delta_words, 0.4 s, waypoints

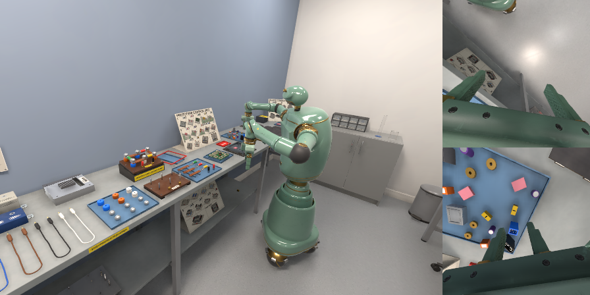R 271 529 1870, -1 100 0, 100 1 -2, 40. L 182 504 1066, -1 100 0, -7 0 -100, 110. Base. Camera 627, 2 37 93, 100 -7 0

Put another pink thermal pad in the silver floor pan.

R right 24 down 20 away 68 ccw 8 L right 0 tipaway 0 B500500500
